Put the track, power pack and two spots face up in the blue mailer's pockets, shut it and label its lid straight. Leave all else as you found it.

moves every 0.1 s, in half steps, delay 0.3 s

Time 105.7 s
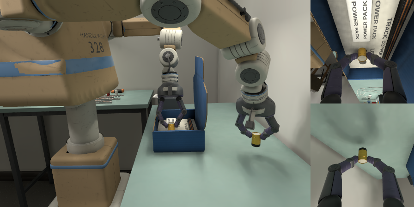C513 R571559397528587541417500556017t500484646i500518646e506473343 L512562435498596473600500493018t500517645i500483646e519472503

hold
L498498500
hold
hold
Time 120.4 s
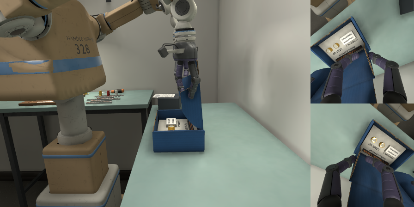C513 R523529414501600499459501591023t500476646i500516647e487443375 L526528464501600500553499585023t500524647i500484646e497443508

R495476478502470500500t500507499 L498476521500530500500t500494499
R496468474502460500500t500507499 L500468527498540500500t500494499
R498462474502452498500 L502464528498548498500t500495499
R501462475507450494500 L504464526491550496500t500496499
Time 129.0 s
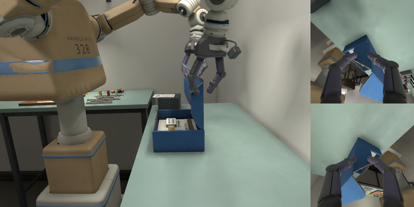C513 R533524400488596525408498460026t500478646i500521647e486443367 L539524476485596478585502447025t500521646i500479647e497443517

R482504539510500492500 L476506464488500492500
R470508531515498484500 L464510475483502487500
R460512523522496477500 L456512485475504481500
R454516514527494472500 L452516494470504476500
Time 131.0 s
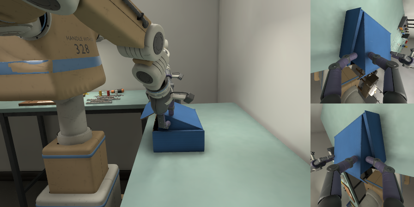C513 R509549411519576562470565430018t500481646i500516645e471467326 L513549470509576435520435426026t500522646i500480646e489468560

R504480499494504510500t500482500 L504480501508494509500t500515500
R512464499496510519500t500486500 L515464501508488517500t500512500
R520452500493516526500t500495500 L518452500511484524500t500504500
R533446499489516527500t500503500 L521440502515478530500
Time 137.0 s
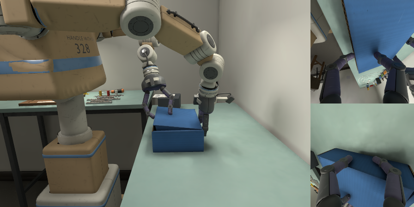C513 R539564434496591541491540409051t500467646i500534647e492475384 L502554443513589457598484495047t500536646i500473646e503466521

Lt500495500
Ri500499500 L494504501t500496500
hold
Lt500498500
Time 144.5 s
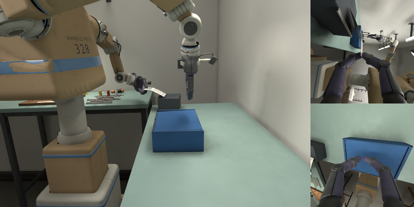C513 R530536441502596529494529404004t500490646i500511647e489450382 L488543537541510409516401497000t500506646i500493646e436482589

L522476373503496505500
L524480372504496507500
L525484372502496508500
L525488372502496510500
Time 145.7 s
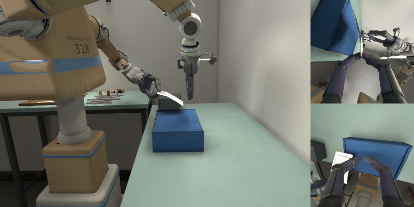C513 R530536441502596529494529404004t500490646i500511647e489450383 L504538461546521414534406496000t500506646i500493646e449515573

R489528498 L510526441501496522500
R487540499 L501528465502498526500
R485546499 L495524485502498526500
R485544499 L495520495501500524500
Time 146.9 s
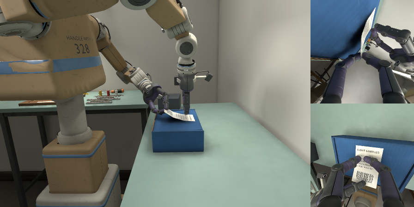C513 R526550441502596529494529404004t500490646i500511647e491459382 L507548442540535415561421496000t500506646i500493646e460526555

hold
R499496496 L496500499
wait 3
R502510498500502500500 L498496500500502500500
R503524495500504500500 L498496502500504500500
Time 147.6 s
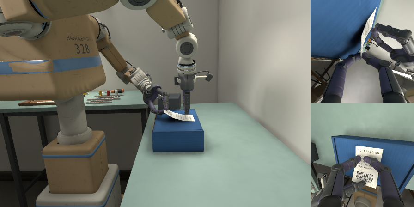C513 R527550441502596529494529404004t500490646i500511647e491459382 L507549442540535415561421496000t500506646i500493646e459526555

R501528496
R500522498
R498514498 L498498498
hold
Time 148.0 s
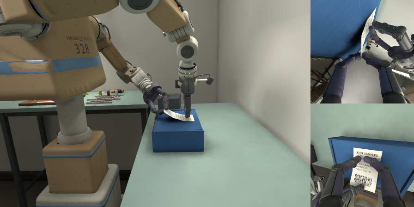C513 R527554441502596529492529405002t500490646i500509646e491461383 L507549442539535415561421495000t500506646i500493646e460525555

Ri500507504
Ri500509505
Ri500510506 Lt500494497i500510495
R496506501i500511506 Lt500498499i500503498
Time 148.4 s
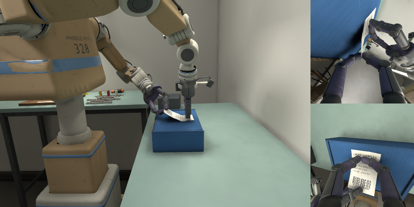C513 R527555440502596529492529405000t500489646i500504643e491462383 L507549442539535415561421495000t500506646i500493646e460525555

R496508501i500513506 Lt500501500i500499500
Ri500514507 Lt500503500i500497500
Ri500515507 Lt500505500i500495500
Ri500517507 Lt500509500i500492500
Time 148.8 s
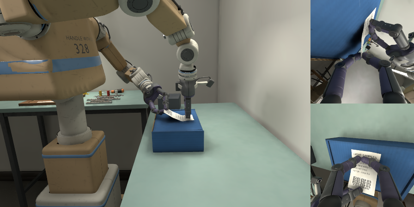C513 R527555440503596529492529405000t500489646i500504643e491462383 L507549442539535415561421495000t500506646i500493646e460525555

Ri500518508 Lt500507500i500492500
Ri500519508 Lt500504500i500493500
Ri500520508 Li500495500
Ri500521508 L496496499
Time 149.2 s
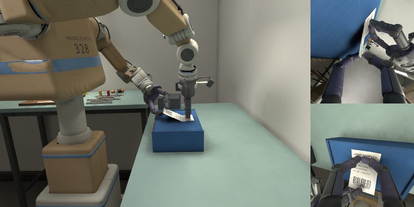C513 R527555440503596529492529405000t500489646i500504644e491462383 L507549442539535415561421495011t500514646i500486646e460525555

Ri500522508 L494496499
Ri500523509 L492496500i500499500
Ri500525509 Li500500501
Ri500526509 L489496498i500501500
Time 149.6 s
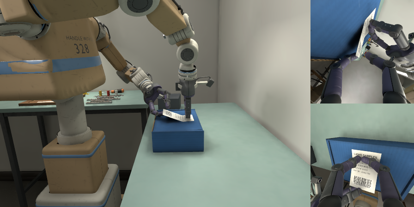C513 R527555440503596529492529405000t500489646i500505644e491462383 L507549442539535415561421495016t500515646i500482646e460525555

Ri500526509 L489496498
Ri500527508 L487496499i500501500
Ri500528508 L487496499i500501500
Ri500529508 L487496499500502500500
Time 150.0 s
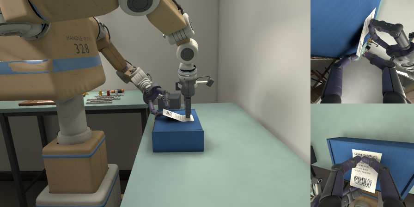C513 R528554441503596529493529405000t500489646i500506645e491462383 L507548442539535415561421495015t500515646i500483647e460525555

Ri500530508 L487496499i500501499
R498514498500500502500i500530508 L492498500
Ri500531508 L494498499i500501500
Ri500531508 L494498499i500501500
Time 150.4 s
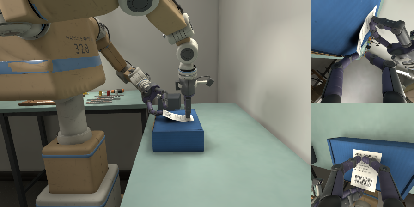C513 R527554441503596529493529405001t500489646i500507645e491462383 L505548442538535415561421495014t500515646i500484647e459525556

R495514497i500532508 L494498499
hold
Ri500533508
hold
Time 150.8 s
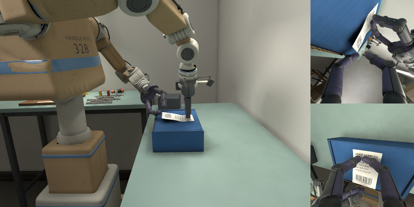C513 R528554441502595530492530405001t500489646i500507645e491462383 L504548443538535415561421495013t500515646i500485647e459526556

Ri500534508
R495512497 L498496498
R493498497i500535508 L494496499
R489484496i500535507 L488492503
R471484496 L478486511497504497500
R452492496i500525503 L471478525492510491500t500506500i500494500
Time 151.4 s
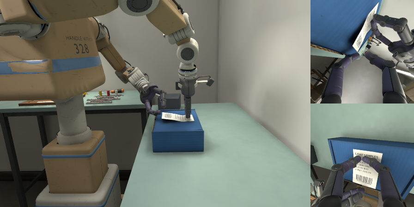C513 R528553441502595530493530405004t500489646i500510647e491461383 L503548443538535415561421495013t500515646i500486647e458526556

R453506498i500515501 L470470543487518488500t500518500i500482500
R465520499i500508501 L477464562483524485500t500523500i500477500
R480528500i500502500 L488462576480530484500
R484532501i500500501 L500462584478534484500
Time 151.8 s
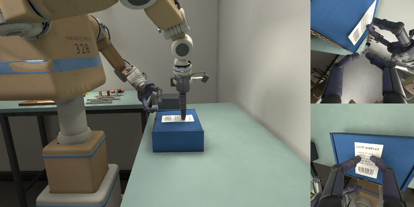C513 R522551441503596529493529405024t500489646i500530652e491458379 L499544448534529411557418495024t500521646i500481647e455522564

R486530503i500498501 L508464586479534486500
R489524506i500498502 L511470578481530488500
R487508507i500500503 L511476559486522491500
R481492508i500502504 L506484540490516494500
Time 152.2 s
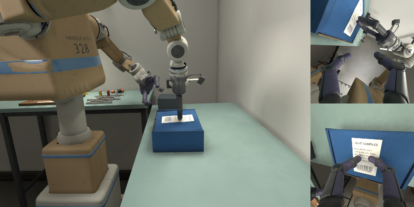C513 R520553440503596528492528404013t500489646i500519648e491459379 L497536464516514402547412495059t500539646i500463647e453508576

R464486506i500503503 L504490518
R449488503i500501502
R455500500i500496499
R469514499i500494497
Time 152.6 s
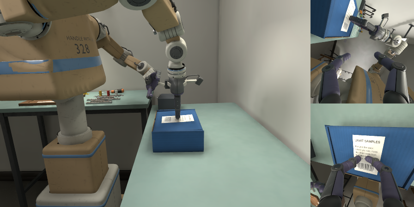C513 R517552442502596529492529405011t500489646i500517650e491459378 L499533474505506400542409497060t500539646i500462647e453504578

R485520499i500494496 L498498498
R494518499
R496514501
R496508501
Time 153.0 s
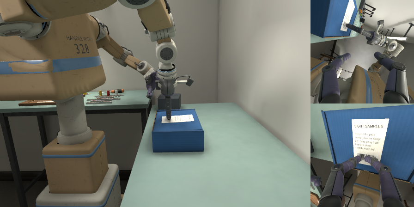C513 R510554442502596529492529405003t500489646i500510647e491460376 L498533473505506400542409497060t500539646i500462647e453504578

Ri500505503
Ri500506504
Ri500507505
Ri500508505
R498502500t500493500i500517505
R498498500t500481500i500533504
R498488498t500473500i500547502
R497474486i500550500
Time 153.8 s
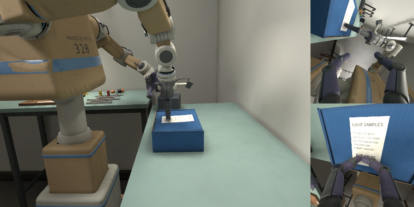C513 R510555442502596529492529405001t500488646i500506644e491460376 L498533474505506400542409497060t500539646i500462647e453504578

R496462474i500546497
R495450456i500534496
R494440444i500501499
R490438426i500482502e475448434
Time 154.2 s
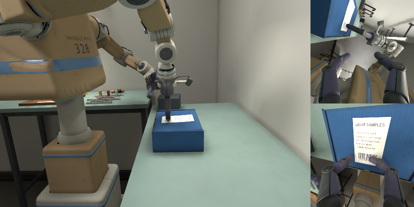C513 R510550440502596529492529405071t500462646i500550646e491457374 L499533474505506400542409497060t500539646i500462647e453504578

R490440416i500477503e470452427
R491446418
R493454430i500492501
R494466446
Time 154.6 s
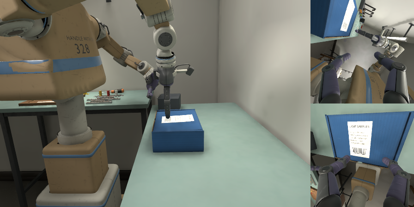C513 R509539426503596530492530405068t500462646i500547646e486447360 L498533474505506400542409497060t500539646i500462647e453504578

R495476466i500498500
R496488482
hold
hold
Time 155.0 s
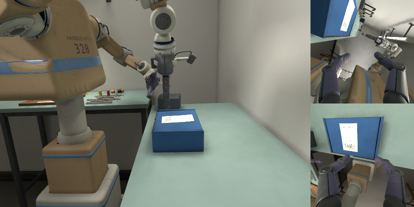C513 R508532416502595530492530405061t500461646i500539647e481443350 L498533473505506400542409497060t500539646i500462647e453504578

hold
hold
hold
hold
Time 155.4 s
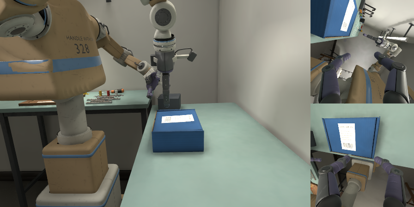C513 R508531415502596529492529405060t500461646i500538646e480443350 L499533474505506400542409497060t500539646i500462647e453504578

hold
hold
hold
hold
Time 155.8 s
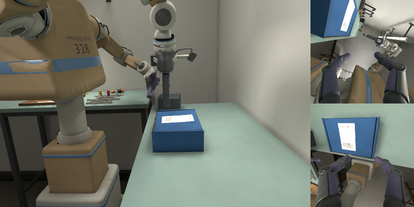C513 R508531415502596529492529405060t500461646i500538646e480443350 L499533474505506400542409497060t500539646i500462647e453504578

hold
hold
hold
hold
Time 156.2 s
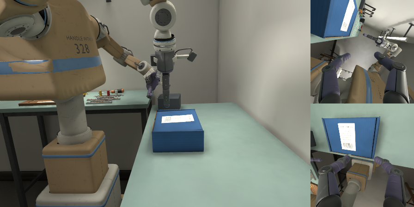C513 R508531415502596529492529405060t500461646i500538646e480443350 L499533474505506400542409497060t500539646i500462647e453504578

done
